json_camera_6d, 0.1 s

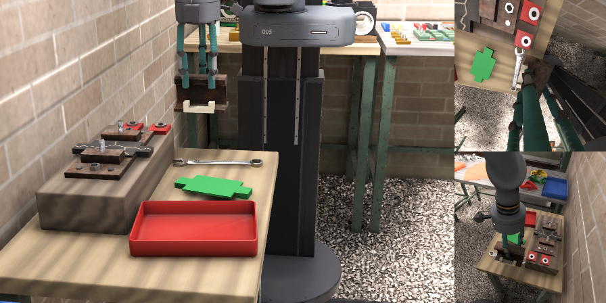R -63 -166 1296, 1 93 38, -78 -23 58, 54. Base. Camera 521, -1 -93 -37
{"arm": {"position": [-0.063, -0.166, 1.296], "rotation": [-0.624, 0.301, -0.721, -0.781, -0.225, 0.582], "gripper": 0.054}, "base": [0.000, 0.000, 0.000]}

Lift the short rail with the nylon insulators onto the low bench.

{"arm": {"position": [-0.052, -0.144, 1.316], "rotation": [-0.623, 0.311, -0.717, -0.782, -0.228, 0.580], "gripper": 0.030}, "base": [0.000, 0.000, 0.000]}
